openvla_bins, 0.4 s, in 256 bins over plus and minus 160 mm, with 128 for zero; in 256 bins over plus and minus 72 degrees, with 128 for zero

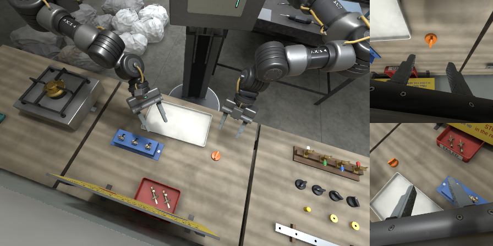R -105 1 631, 34 85 40, -84 47 -28, 60. L 169 28 659, -23 79 57, 84 45 -29, 60. Base. Camera 1562, 5 -43 -90

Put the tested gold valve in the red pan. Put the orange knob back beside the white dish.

done
